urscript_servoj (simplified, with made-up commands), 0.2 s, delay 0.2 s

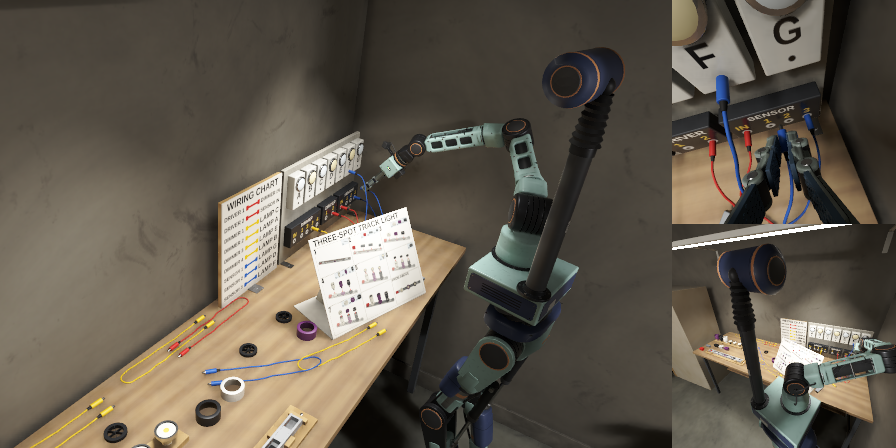R joints 59 69 65 88 -74 29 12, 722 -165 181, 61 13 -78, 21 -98 0, 10. Torso joints 430. Base. Camera -395 1399 1036, 55 -69 -48, -74 -67 10
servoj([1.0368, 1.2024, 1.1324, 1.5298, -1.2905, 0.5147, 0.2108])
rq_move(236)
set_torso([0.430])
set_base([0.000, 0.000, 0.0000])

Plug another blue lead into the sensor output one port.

servoj([0.9398, 1.2552, 1.0291, 1.5021, -1.4009, 0.4460, 0.3458])
rq_move(254)
